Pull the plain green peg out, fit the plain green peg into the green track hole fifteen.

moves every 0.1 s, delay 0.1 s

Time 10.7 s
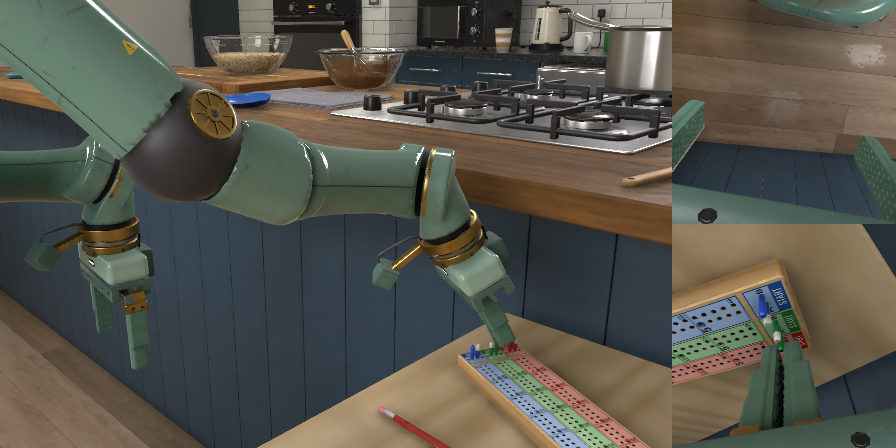C517 R548591429545588513473500596004e471522376 L433598441500600500440500580110e364541463

R498498501500477500500
R500499501500485500500
R500499500
hold
hold
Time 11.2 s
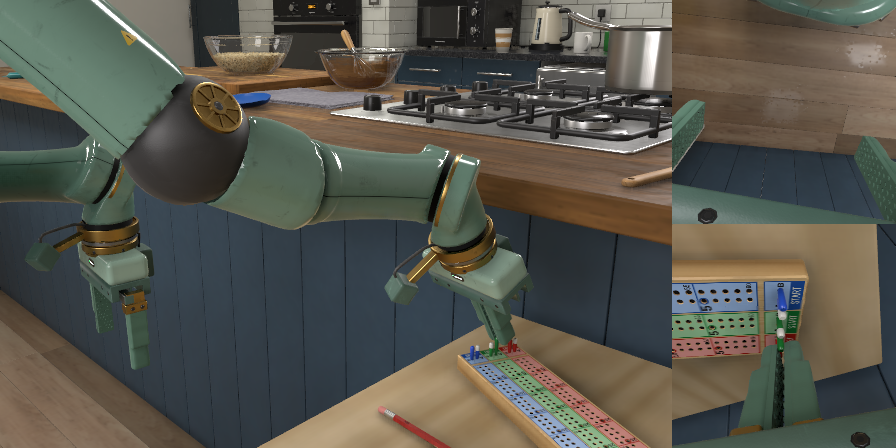C517 R547590430539588527444500583004e473520371 L433598441500600500440500580110e364541463

R500494500
R499490500
R499491500
R500494498
R504497489
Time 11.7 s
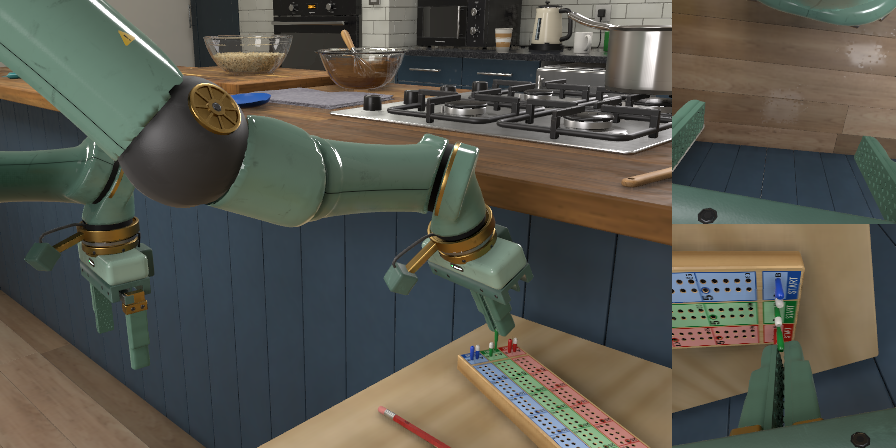C517 R547587430539588526444500583004e473520369 L433598441500600500440500580110e364541463

R507499479
R510501468
R513501459
R514500456
R514500458
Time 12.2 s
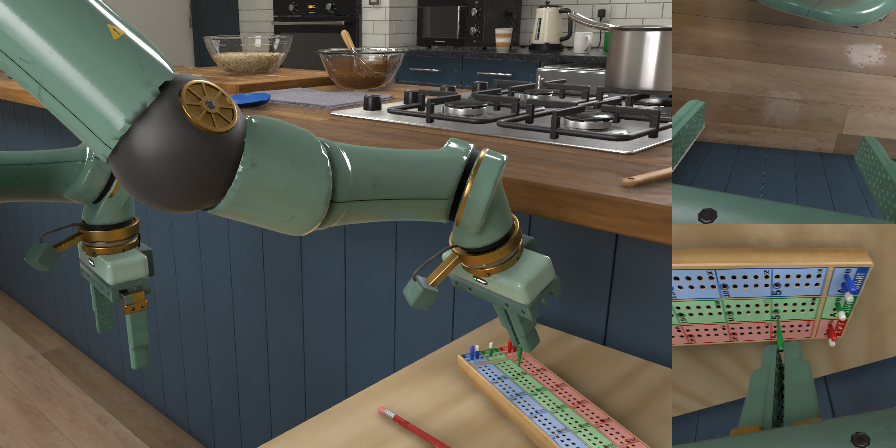C517 R552587417539588526444500583004e474519361 L433598441500600500440500580110e364541463

R510500470500501500500
R506500482
R503501492
R500503498
hold
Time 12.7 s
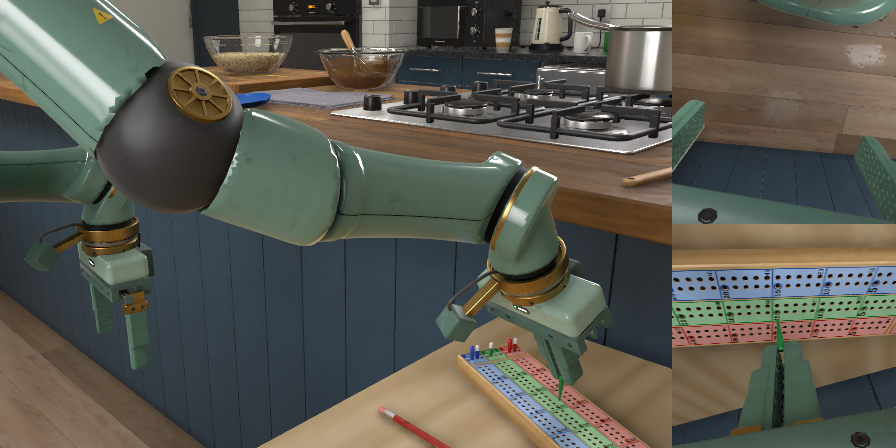C517 R557588403539588526445500583004e475517355 L433598441500600500440500580110e364541463

R499501500
hold
hold
R500501501499500501500
R500502501498499501500
R500502501
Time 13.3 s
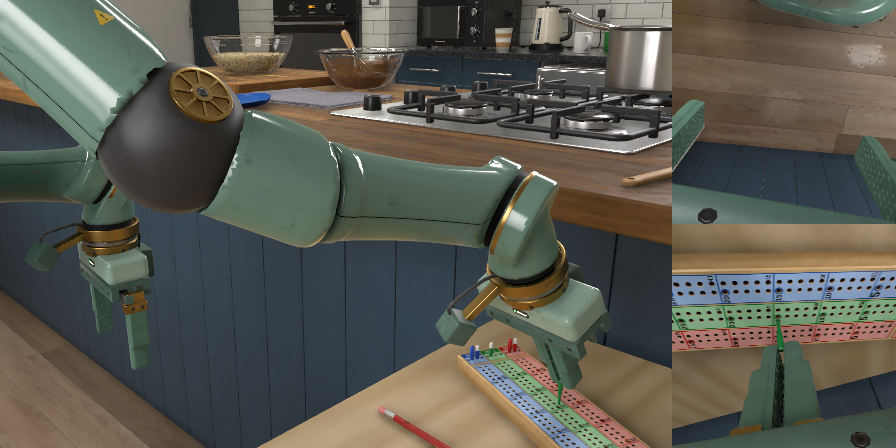C517 R557589403538589525444500583004e476517356 L433598441500600500440500580110e364541463

R500501500
R500502499
R500503499
hold
hold
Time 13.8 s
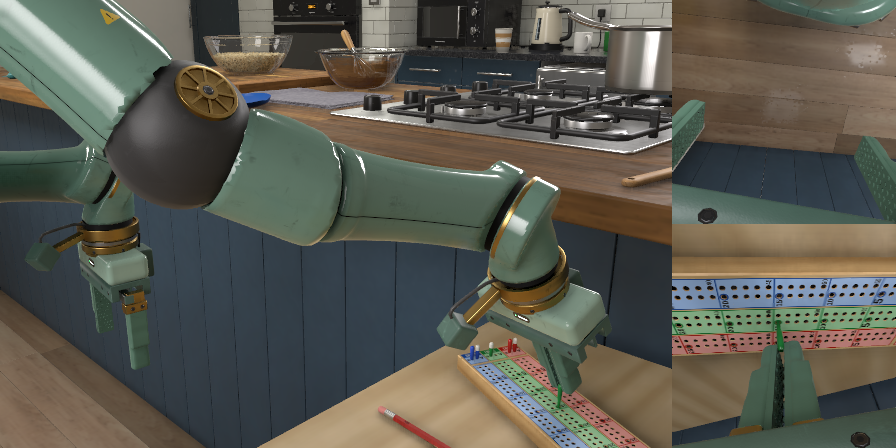C517 R557590403538589525444501583004e476517357 L433598441500600500440500580110e364541463

hold
R500502500
R500505500
R500505500
R500505500
R500504500
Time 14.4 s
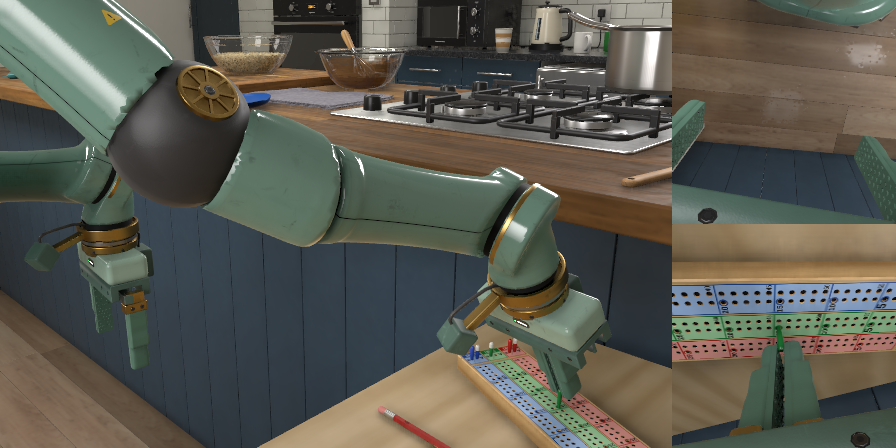C517 R557592403538589525444501583004e476517358 L433598441500600500440500580110e364541463

hold
hold
R500502500500500500510
R500501500500500500537
hold
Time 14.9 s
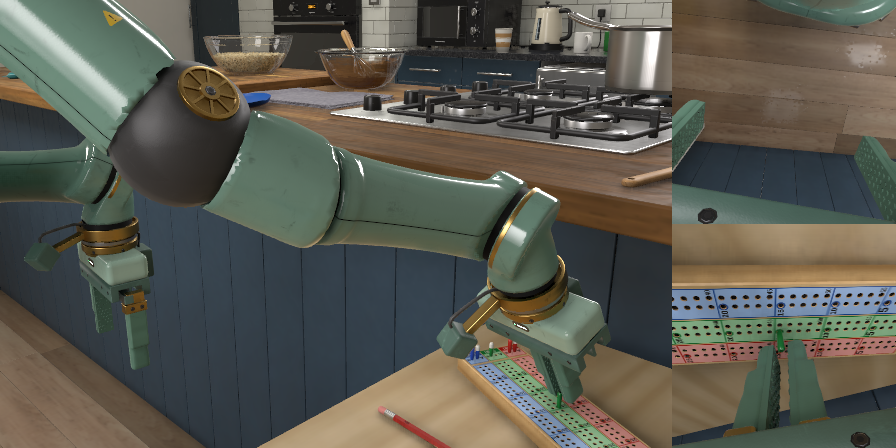C517 R557593403538589525444501583040e476518359 L433598441500600500440500580110e364541463

hold
hold
R499498500
R498493499
R495487497
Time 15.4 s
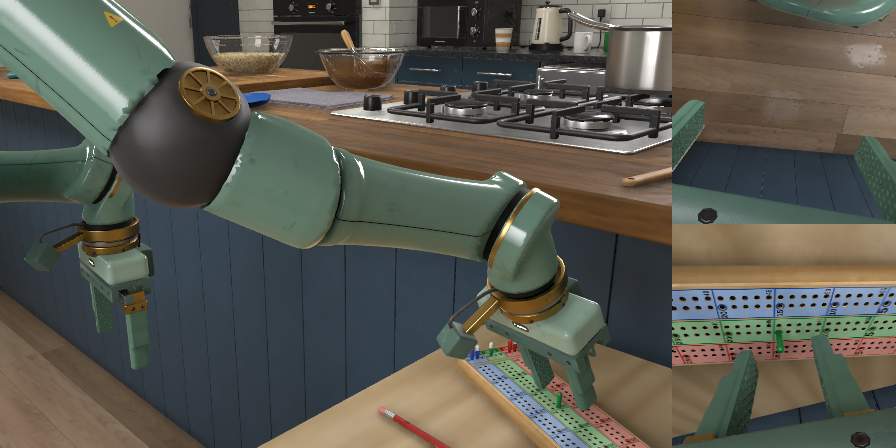C517 R557592403538589525444501583041e476518359 L433598441500600500440500580110e364541463

R487478491
R479470486e491495455
R474466484
R474466484500500501500
R481475489
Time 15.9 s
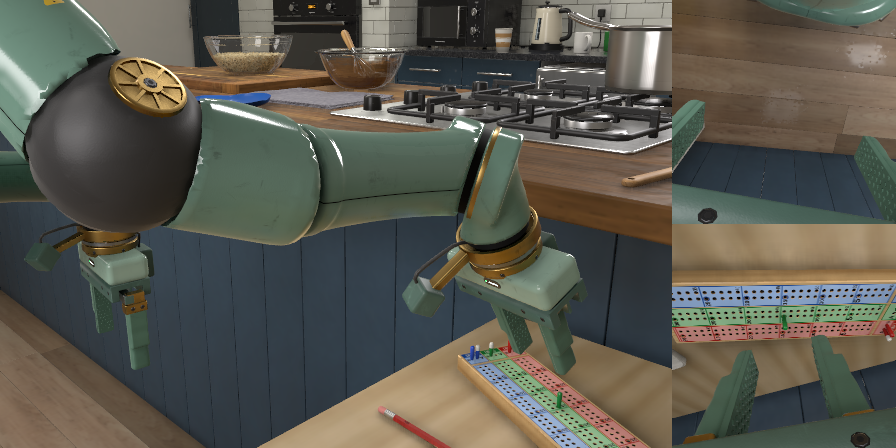C517 R546575395539589525444501583041e471514335 L433598441500600500440500580110e364541463

R489486494
R495494497
hold
hold
hold
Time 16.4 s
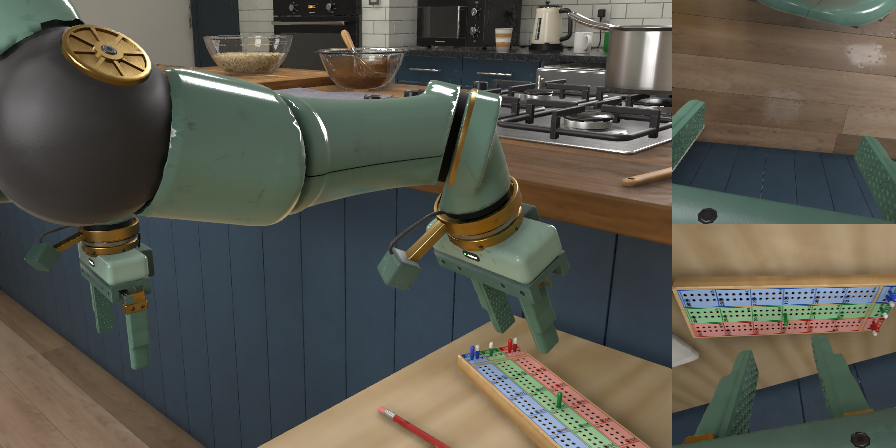C517 R543572394538589525444501583041e470512331 L433598441500600500440500580110e364541463

hold
hold
hold
hold
hold
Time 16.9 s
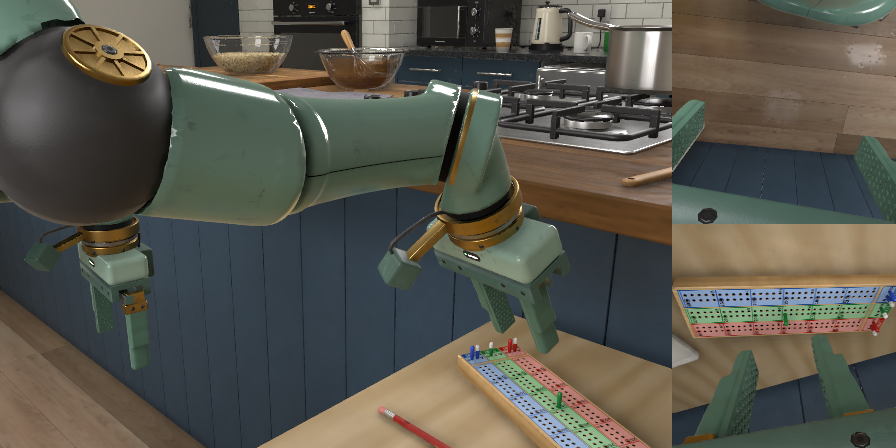C517 R543572394538589525444501583041e470512331 L433598441500600500440500580110e364541463

hold
hold
hold
hold
hold
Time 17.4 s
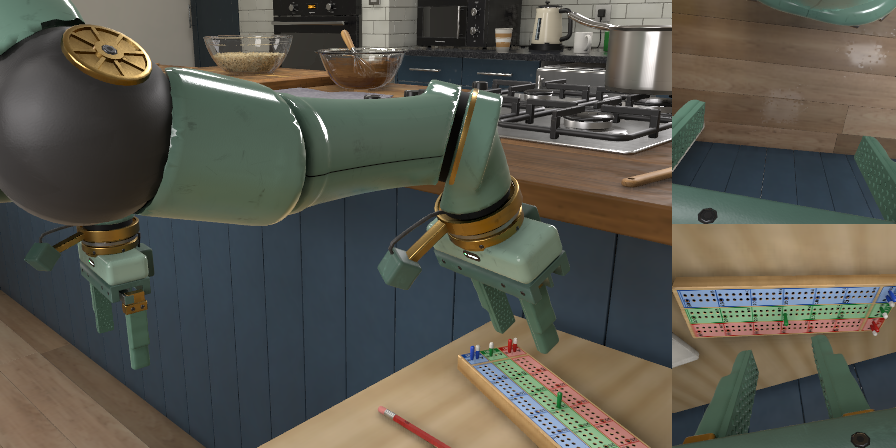C517 R543572394538589525444501583041e470512331 L433598441500600500440500580110e364541463

done
